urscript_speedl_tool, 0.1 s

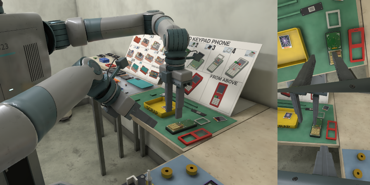R 27 334 575, 62 71 34, 47 0 -88, 0. L 114 370 710, -1 100 0, 47 1 -88, 48. Base. Camera 422, -1 38 93, 100 4 0

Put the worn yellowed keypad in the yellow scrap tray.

speedl(in_tool([0.000, 0.000, 0.000, 0.00, 0.00, 0.00]), a=5) # right
rq_move(255) # right
speedl(in_tool([-0.035, 0.060, 0.037, 0.00, 0.00, 0.00]), a=5) # left
rq_move(159) # left
set_base([0.000, 0.000, 0.00])
